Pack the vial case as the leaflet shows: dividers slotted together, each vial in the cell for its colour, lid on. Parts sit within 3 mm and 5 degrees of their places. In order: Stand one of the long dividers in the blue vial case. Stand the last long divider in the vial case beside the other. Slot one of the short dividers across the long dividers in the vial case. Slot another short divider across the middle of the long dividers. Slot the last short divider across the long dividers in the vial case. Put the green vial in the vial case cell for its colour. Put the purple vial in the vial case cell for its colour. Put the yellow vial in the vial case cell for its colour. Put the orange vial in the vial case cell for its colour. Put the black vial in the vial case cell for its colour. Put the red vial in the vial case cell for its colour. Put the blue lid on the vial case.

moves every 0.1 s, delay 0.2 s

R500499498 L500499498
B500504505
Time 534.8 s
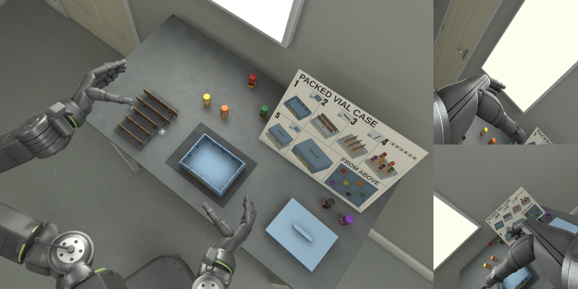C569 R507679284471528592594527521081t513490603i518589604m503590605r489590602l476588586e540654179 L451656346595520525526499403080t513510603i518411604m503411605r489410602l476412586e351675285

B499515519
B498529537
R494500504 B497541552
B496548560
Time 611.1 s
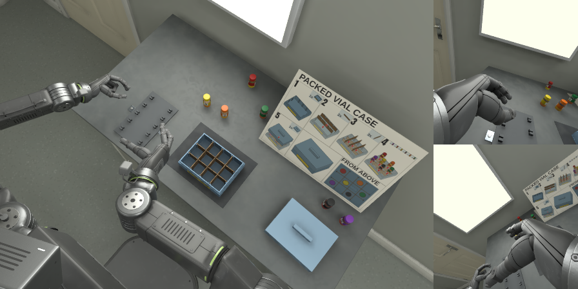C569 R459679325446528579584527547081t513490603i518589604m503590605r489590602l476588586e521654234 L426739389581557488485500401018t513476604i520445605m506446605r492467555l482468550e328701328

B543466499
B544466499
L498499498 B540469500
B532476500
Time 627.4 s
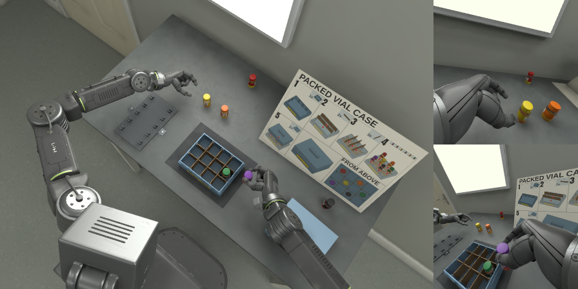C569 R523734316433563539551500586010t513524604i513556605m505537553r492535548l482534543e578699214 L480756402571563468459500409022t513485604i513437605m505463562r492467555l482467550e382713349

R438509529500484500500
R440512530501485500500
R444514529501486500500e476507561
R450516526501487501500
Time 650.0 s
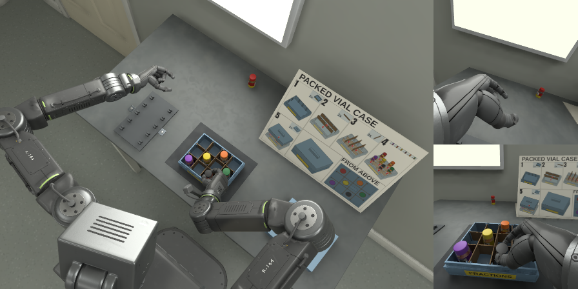C569 R495759324464577553581497559010t514523604i513555605m505537553r491536547l482535543e553688272 L463739398581557488485500401022t513485604i513436605m505464562r492466555l482467550e364701337

R500500499500502500500t500503499i500497499 L517504505
R500500499500503500500t500499500i500501500 L529507511
Rt500499500i500501500 L539509515500500499500e533504529
Rt500498500i501502500 L548511519
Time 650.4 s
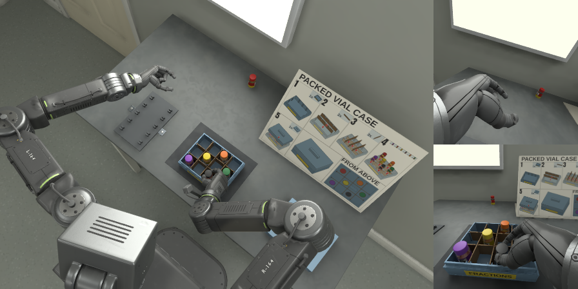C569 R495759324464577553581497558011t514523604i513556605m505537553r491536547l482535543e553688272 L465740399581557488485500401022t513485604i513436605m505464562r492466555l482467550e366701338

R500499498t500498500i500502500 L554512522501500498500
R502492496500499500500t500494500i500505500m500500501r500499501l500500501 L558513523
R506484493500497500500t499494500i499505500m500499505l501498502 L559514523500499498500
R517479487500496500500i500504500m500499506r500498505l500498504 L560514523500499498500
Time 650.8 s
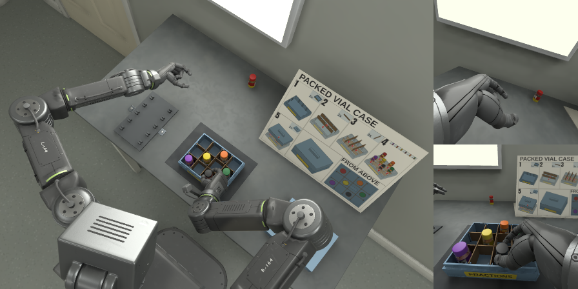C569 R495759324465577554582497557014t514521604i513558605m505537553r491536547l482535543e553689273 L479744405582556487485500401022t513485604i513436605m505464562r492466555l482467550e378703348

R529479481499496500500i500502500m500499506r500499504l500499503e525474464 L559514523
R542484476498496500500m500500505e533475450 L558513522500499498500
R551489473498496499500r500500502l501500501e541486435 L554514520
R557494471498496499500l501500501e547502418 L548513516
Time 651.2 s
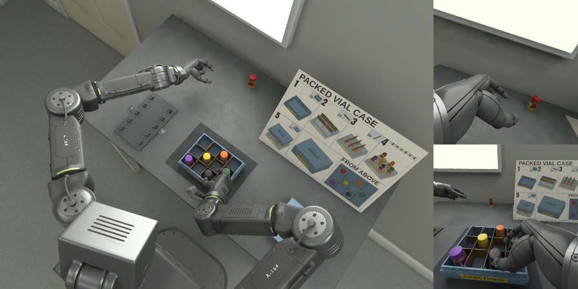C569 R500754321464577552580497560022t513515604i513563605m505536559r492534551l482533546e558683266 L499749413583554487485500401022t513485604i513436605m505464562r492466555l482467550e397707356

R559496470498496499500r500500502l500500501e544517406 L541512511
R560497469498495499500l500500501e536526395 L532509507
R559498468498495499500r500500502l500500501e524528393 L524507503501500499500
R558499466498495499500l500500501e510530395 L514504501
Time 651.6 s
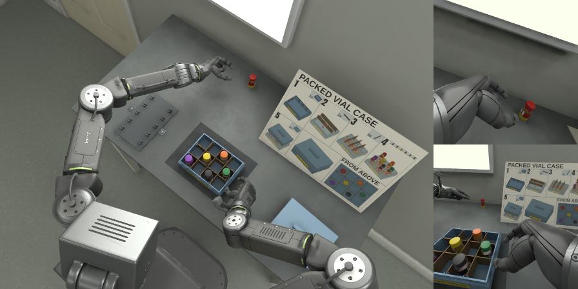C569 R518751312462579549577498563022t513515604i513563605m505536562r492534553l482533548e572681241 L515754418584553487485499401022t513485604i513436605m505464562r492466555l482467550e417708359

R557499465498496498500r500500502l500500501e498529401
R557500464498496498500l500500501e488528408
R556500462498496498500e480526418
R555500461498495499500l501500501e475523428
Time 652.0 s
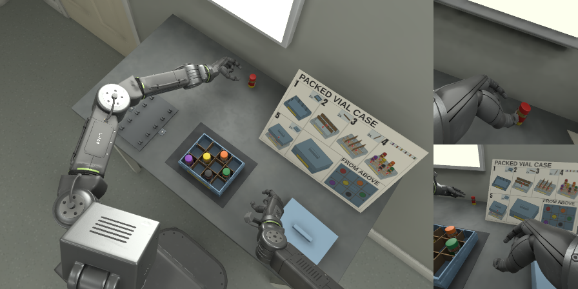C569 R537751301460580544573499568023t513515604i513563605m505536562r492534555l482533549e577691206 L522756419584553487485500401022t513485604i513436605m505464562r492466555l482467550e427706359

R553500460498495498500 L499500499
R550501461
R545501463499497499500
R537501468
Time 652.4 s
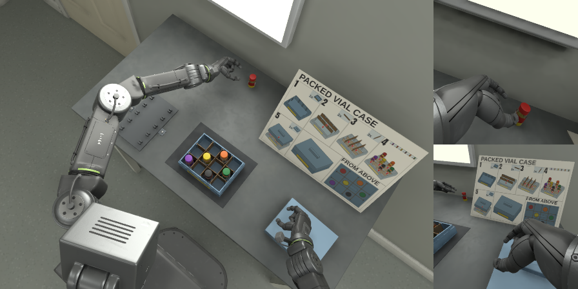C569 R555751288459582540570500571023t513515604i513563605m505536562r492534556l482533550e569699181 L522756419584553487485500401022t513485604i513436605m505464562r492466555l482467550e427706359

R528500475
R517500484
R508500492
hold
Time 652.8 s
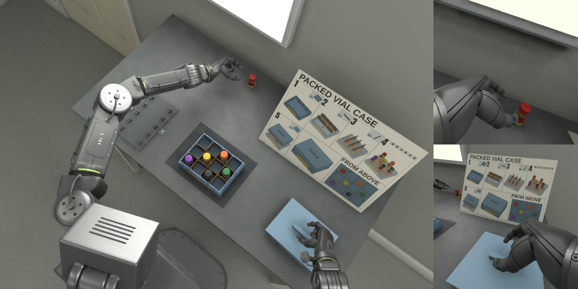C569 R569752277458582538568501573023t513515604i513563605m505536562r492534556l482533550e561703169 L522756419584553487485500401022t513485604i513436605m505464562r492466555l482467550e428706359

hold
hold
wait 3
R498500500 L497500498
hold
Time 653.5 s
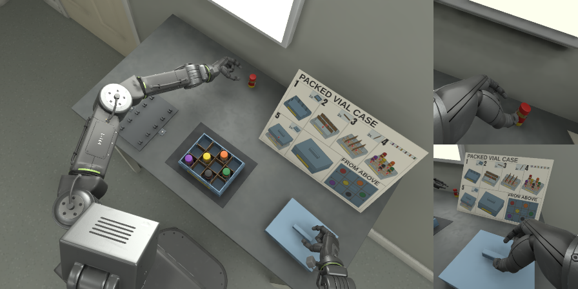C569 R571752275458583538568501573023t513515604i513563605m505536562r492534556l482533550e560703167 L522756419584553487485500401022t513485604i513436605m505464562r492466555l482467550e428706359

hold
R498499500
hold
hold
hold
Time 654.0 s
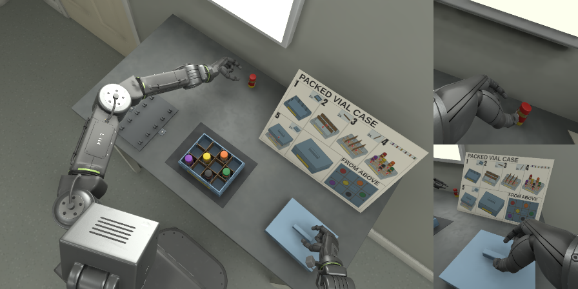C569 R571752275458583538568501573023t513515604i513563605m505536562r492534556l482533550e560703168 L521756419584553487485500401022t513485604i513436605m505464562r492466555l482467550e427706359

L508502497
L517506496
L525509495
L528509495500500501500
L526508495
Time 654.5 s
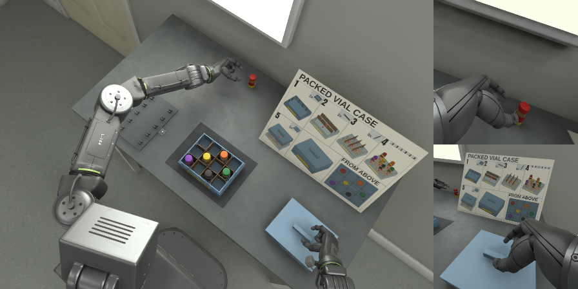C569 R570752275458583538568500573023t513515604i513563605m505536562r492534556l482533550e560703168 L524757419584553487485500401022t513485604i513436605m505464562r492466555l482467550e429707358

L521504496
R499499499 L513501497
L505500498
hold
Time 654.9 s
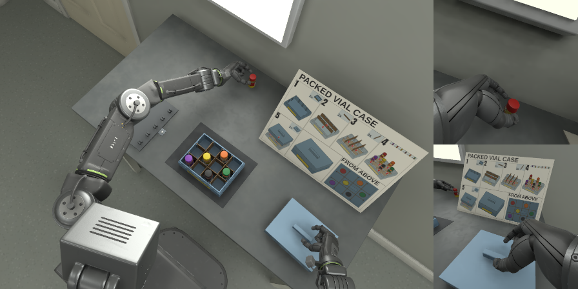C569 R571752275458583538568501573023t513515604i513563605m505536562r492534556l482533550e560703168 L533760418584553487485500401022t513485604i513436605m505464562r492466555l482467550e441707356

hold
hold
L501500497501498499500t500495500i500504500e492514501
L500500498e488522500
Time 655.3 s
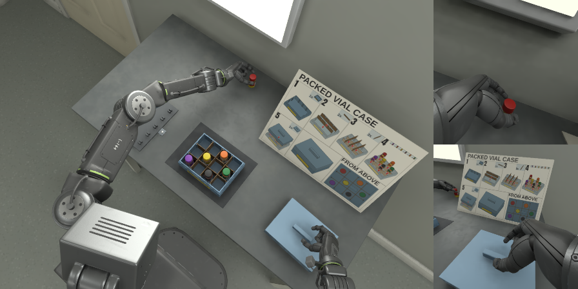C569 R571752275458583538568500573023t513515604i513563605m505536562r492534556l482533550e560703168 L534761418584553487485500401022t513485604i513436605m505464562r492466555l482467550e443707355

L498500500500497500500i500504500e489520500
Lt500496500i500504500
Li500504500
Lt500497500i500504500
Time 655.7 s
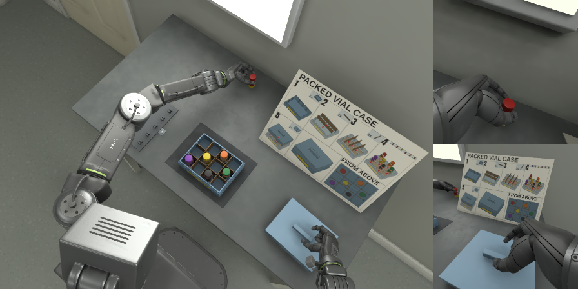C569 R571752275458583538568501573023t513515604i513563605m505536562r492534556l482533550e560703168 L535761418584553489487500401016t513481604i513440605m505464562r492466555l482467550e440712355

Lt499496500i500504500
L498497498i500505500
L498490498t500498499i500503499e493503501
L496482495500501500500t501493498i501508498m500500498r500500498l500500498e484503503
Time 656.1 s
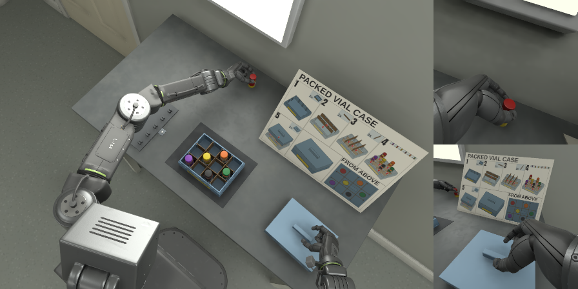C569 R571752275458583538568501573023t513515604i513563605m505536562r492534556l482533550e560703168 L535761418584553489488500401012t513478605i513443606m505464562r492466555l482467550e440713355

L489477485500502500500t502487496i502512496m500500497e467505506
L481476473500504500500r500500497e452507506
L472478460501505499500t501487496i501513496m500500497l501500498e441508505
L466481452501506499500t501487497r500500498
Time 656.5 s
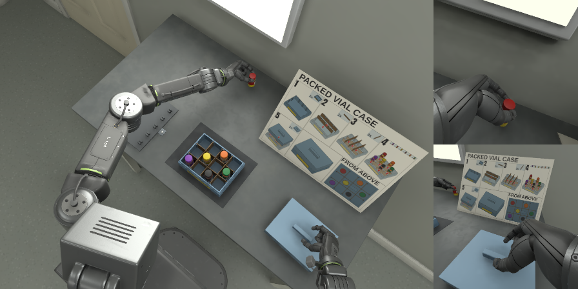C569 R571752275458583538568501573023t513515604i513563605m505536562r492534556l482533550e560703168 L533756415583554488486499401010t513477604i513445605m505464560r492466554l482467549e435714356

L463484446501507499500m500500497r500500498l500500498
L462487443500508499500r500500498l500500498
L462489442500508499500
L462490442499509500500m500500497r499500498l500500498
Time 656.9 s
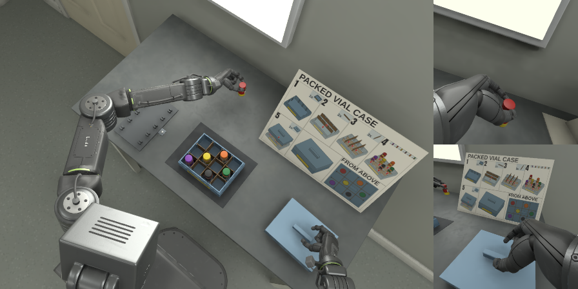C569 R571752275458583538568501573023t513515604i513563605m505536562r492534556l482533550e560703168 L522750400583554484481501402010t513477604i513445605m505464557r492466551l483467547e415717357

L462490442499509500500e451491488
L462491442499509500500e453489486
L463492443499508500500m500499499r500499498l500499499e456487485
L464492444499508500500
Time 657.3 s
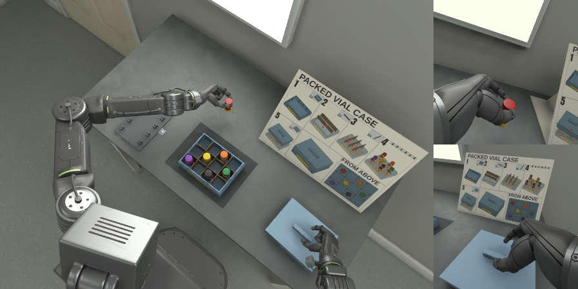C569 R571752275458583538568501573023t513515604i513563605m505536562r492534556l482533550e560703168 L510746382581553477472501404010t513477604i513445605m505464554r491466549l482467545e396717354

L466493447499508500500
L469495452499508500500
L473499459499506500500m500499499r500499499l500499499
L478504466499505500500
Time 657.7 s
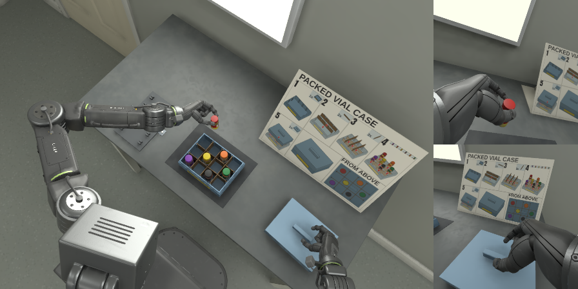C569 R571752275458583538568501573023t513515604i513563605m505536562r492534556l482533550e560703168 L498744364579553471465501406010t513477604i513445605m505463553r492465548l482466544e382713349

L486511477
L492514487
L497512495
hold
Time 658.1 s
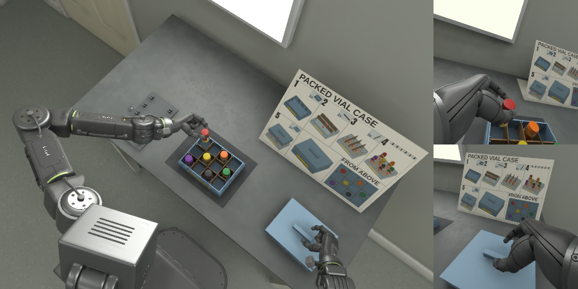C569 R570752275458583538568500573023t513515604i513563605m505536562r492534556l482533550e560703168 L491745354578553467461501408011t513477604i513445605m505462552r492464547l482465543e374710344

hold
L499500499
hold
hold
hold
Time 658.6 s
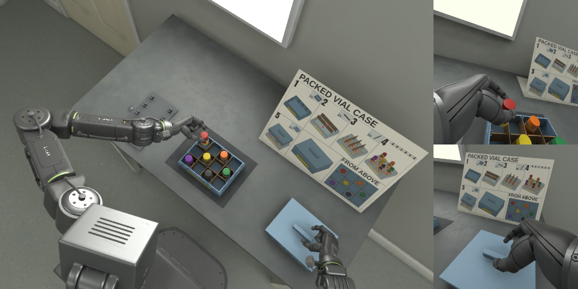C569 R571752275458583538568501573023t513515604i513563605m505536562r492534556l482533550e560703168 L491748354578553466460500408011t513477604i513445605m505462552r492464547l482465543e374711344

hold
L500499500
L500499501
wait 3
L499507500501500500500
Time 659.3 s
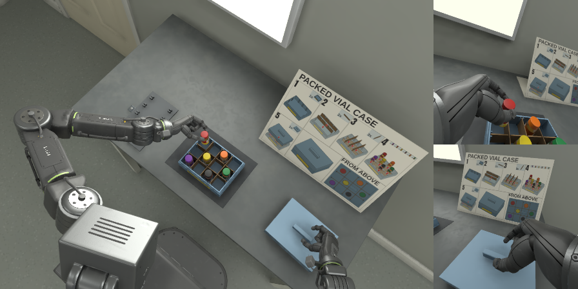C569 R571752275458583538568501573023t513515604i513563605m505536562r492534556l482533550e560703168 L491747354578553466460500408011t513477604i513445605m505462552r492464547l482465543e374711344

L500514500
L500520500502500500500
L499522500
L499521500
L499519499500500500500
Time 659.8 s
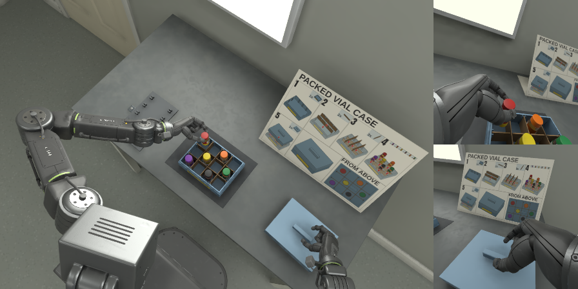C569 R571752275458583538568501573023t513515604i513563605m505536562r492534556l482533550e560703168 L491751354578554467460501408011t513477604i513445605m505462552r492464547l482465543e375713344

L499515499
L499511499
L499507499
hold
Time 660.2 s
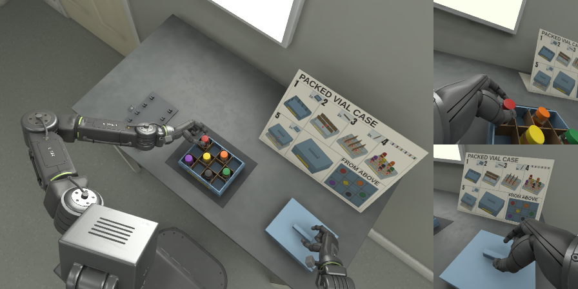C569 R571752275458583538568501573023t513515604i513563605m505536562r492534556l482533550e560703168 L491758355578554467460502408011t513477604i513445605m505462552r492464547l482465543e375717344

hold
hold
R501503498t500502500i500498500 L499500499500499500500t501490498i502509498
R502506497t499505499i500496499r500500499 L499500499500498500500t500497499i500503499
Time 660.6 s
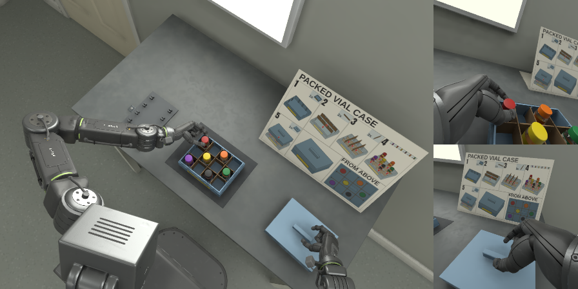C569 R571752275458583538568500573023t513515604i513563605m505536562r492534556l482533550e560703168 L491759354578554467460502408011t513477604i513445605m505462552r492464547l482465543e376718343

R501509498t500502500i500498500r500499500 L499500499500497500500t500501500i500499500
R498509500t500504500i500496500r500500499 Lt500502500
R497507501t500499500i500501500r500500501 Lt500502500i500499500
Rt500499500i500501500r500501500 L499498500t500502500i500498500
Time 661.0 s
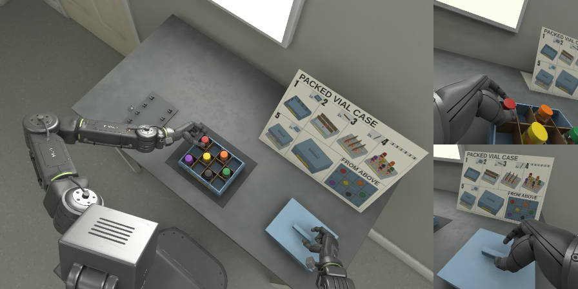C569 R571754274458583538568501573018t513518604i513561605m505536562r492534555l482533550e560703168 L491760354578554469462502408013t514478604i512443605m505462552r492464547l482465543e375718343

Rr500500501 L497492501500501500500t499506500i500494500m500501502r500500501l500500501
Rr500500499 L493484504500502500500m500501505r500502503
Rr500499500 L487477511500501500500m500502506r500501505l501502504
L480474521500499500500i500498500m500501506r500501503l501503504
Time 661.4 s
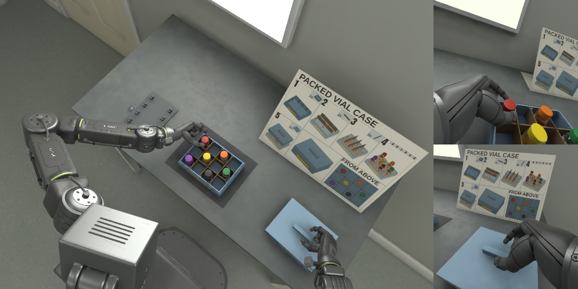C569 R571756275458583538568501573019t513517604i513561605m505536562r492534556l482533550e561703168 L491758355578554469462501408018t513482604i512439605m505462553r492465547l481465543e375718343

R499499500 L474476532500495501500m500500505r500500502l501501504
L470478542500493501500r500500502l500500503
Rr500501500 L467481548500491501500
L466482550500491501500m500500501r500500502
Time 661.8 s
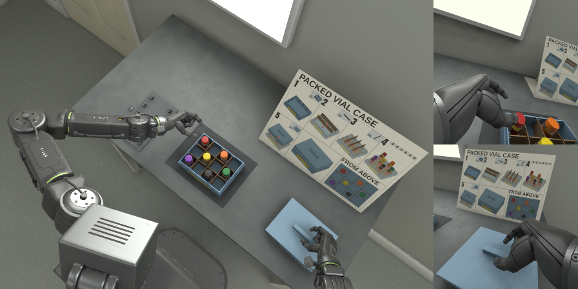C569 R570756275458583538568501573019t513517604i513561605m505536562r492533556l482533550e561703168 L484751362578555470464501407022t513485604i512436605m505464561r492466552l482467548e371710342

L466482551500490501500r500500502l500500501
L467482551500490501500
L468483549500491501500r500500502
L471484545500492501500
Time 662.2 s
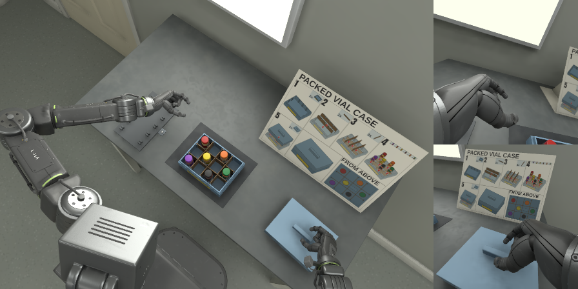C569 R570756275458583538568501573019t513517604i513561605m505536562r492534556l482533550e561703169 L474745380580556478474500403022t513485604i512436605m505464562r492466554l482467549e366704338

L475487537500493501500
L480489529500494501500
L487493518
hold
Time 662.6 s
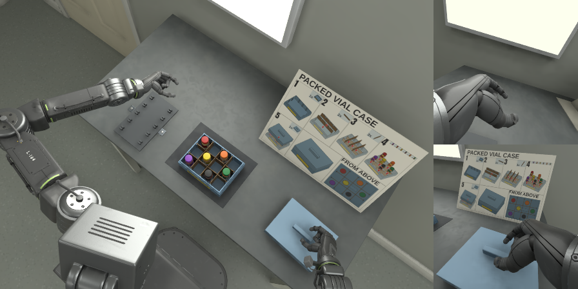C569 R570756275458583538568501573019t513517604i513561605m505536562r492534556l482533550e561703169 L465740394581557485482500402022t513485604i512436605m505464562r492466556l482467550e364702337

hold
hold
hold
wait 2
R500500499
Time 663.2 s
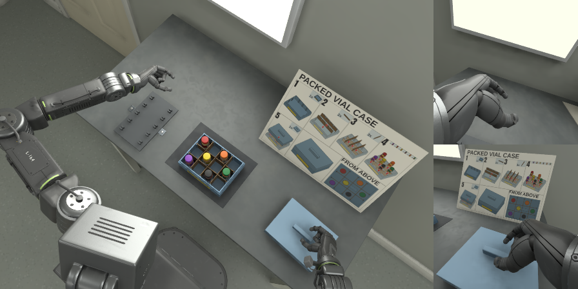C569 R570756275458583538568501573019t513517604i513561605m505536562r492534556l482533550e561703169 L463739398581557487485500401022t513485604i512436605m505464562r492466556l482467550e364701337

R501500499
hold
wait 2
R497506502500500499500
R494512504
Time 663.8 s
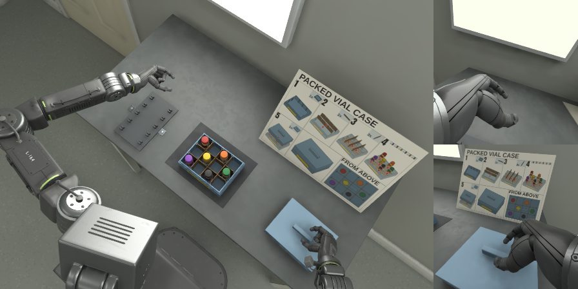C569 R571756275458583538568501573019t513517604i513561605m505536562r492534556l482533550e561703169 L463739398581557487485500401022t513485604i512436605m505464562r492466556l482467550e364701337

R493516505500500499500
R495516504
R497511502
hold
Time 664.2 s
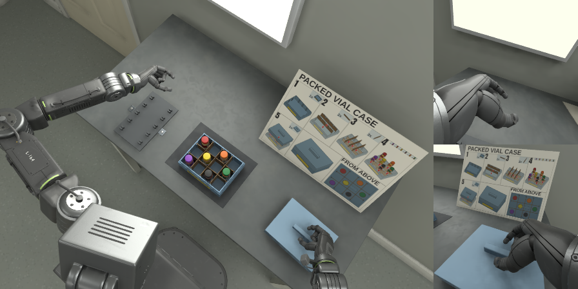C569 R569760276459583538568500573019t513517604i513561605m505536562r492534556l482533550e562703170 L463739398581557487485500401022t513485604i512436605m505464562r492466556l482467550e364701337

hold
hold
hold
Rt500505500i500496500
hold
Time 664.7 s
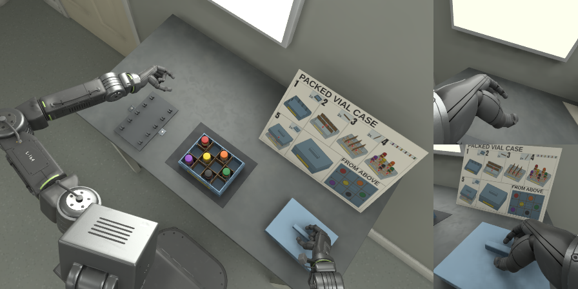C569 R569762277459583538568500573019t513517604i513561605m505536562r492534556l482533550e563702172 L463739398581557487485500401022t513485604i512436605m505464562r492466556l482467550e364701337

Ri500496500
Rt500504500i500496500
Rt500503500i500496500
Rt500503500i500496500
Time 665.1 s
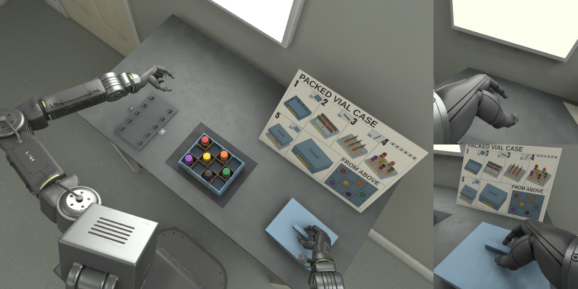C569 R569762277459583538568500573012t513522604i513557605m505536562r492534556l482533550e563702172 L463739398581557487485500401022t513485604i512436605m505464562r492466556l482467550e364701337

Rt500503500i500496500
Rt500503500i500496500
Rt499504500i500496500
Rt499504500i500495500
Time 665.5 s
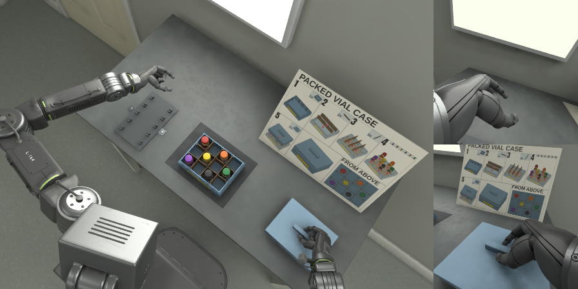C569 R569762277459583538568500573007t513525604i513553605m505536562r492534556l482533550e563702172 L463739398581557487485500401022t513485604i512436605m505464562r492466556l482467550e364701337

Rt500501500i500499500
Rt501505498i501493498r500500499l500500499
Rt501511496i502488495m500500498r500500497l500500498
Rt502516494i503484493m500500497
Ri503485494l501500498
Rt502516494m500500497r500500498l501500498
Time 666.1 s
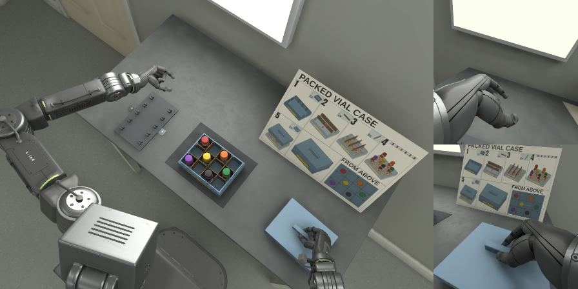C569 R569762277459583538568500573003t513528604i513550605m505536562r492534555l482533549e563702172 L463739398581557487485500401022t513485604i512436605m505464562r492466556l482467550e364701337

Rr500500498
Rm500500497r500500498l500500498
hold
Rt502515495m500500497r500500498l500500498
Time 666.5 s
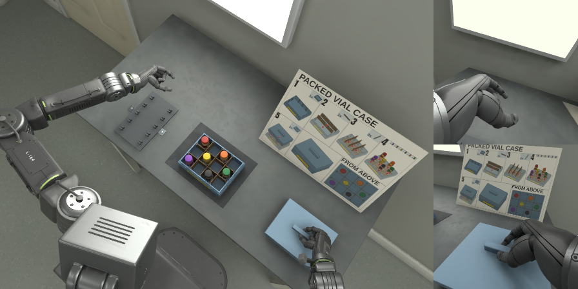C569 R569762277459583538568500573002t513529604i515550605m505537558r492534552l483533547e563702172 L463739398581557487485500401022t513485604i512436605m505464562r492466556l482467550e364701337

Ri501484494
hold
hold
Rt503515495
hold
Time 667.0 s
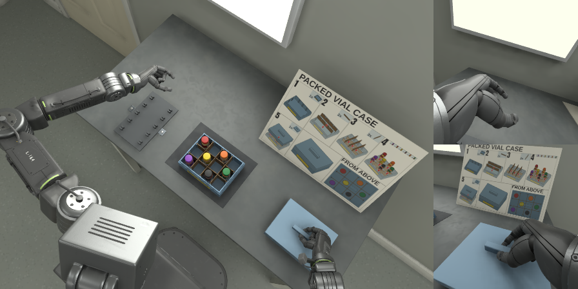C569 R569762277459583538568500573002t513528604i513550605m506537555r492534550l482533545e563702172 L463739398581557487485500401022t513485604i512436605m505464562r492466556l482467550e364701337

Ri503485494
hold
hold
hold
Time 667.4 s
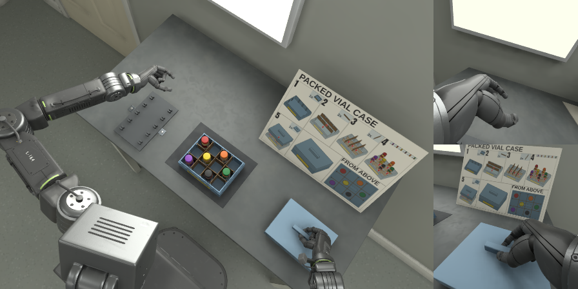C569 R569762277459583538568500573002t513528604i513549605m506536554r492534549l482533545e563702172 L463739398581557487485500401022t513485604i512436605m505464562r492466556l482467550e364701337

hold
R499491500
R498483501
R493476507
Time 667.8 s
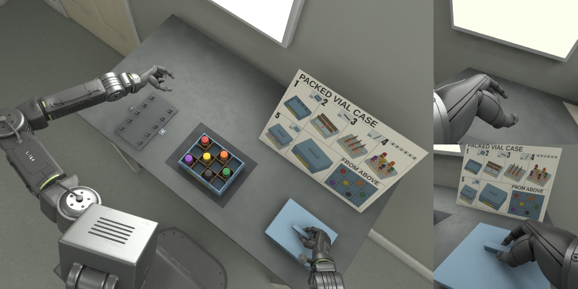C569 R569762277459583538568500573002t513528604i514549605m506536554r492534549l482533545e563702172 L463739398581557487485500401022t513485604i512436605m505464562r492466556l482467550e364701337

R486473515
R477472526500499500500
R470473536500498500500
R464475542
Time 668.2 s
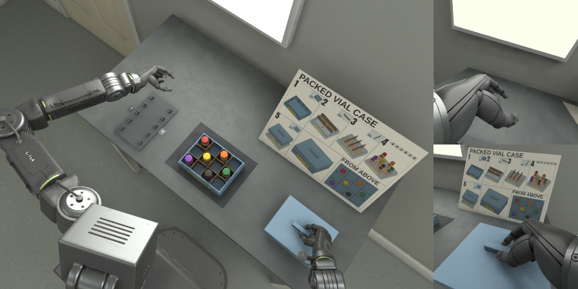C569 R567755279459583538568500573002t513528604i514549605m506536554r492534549l482533545e563702172 L463739398581557487485500401022t513485604i512436605m505464562r492466556l482467550e364701337

R459476545501498500500
R454478544501498500500
R451481541501497500500
R450484536
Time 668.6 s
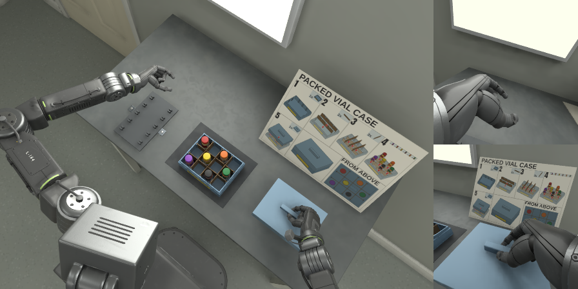C569 R557747292459583537567500575002t513528604i514549605m506536554r492534549l482533545e571697185 L463739398581557487485500401022t513485604i512436605m505464562r492466556l482467550e364701337

R450488531501498500500
R453491526e506491555
R458493522501498501500
R464494517
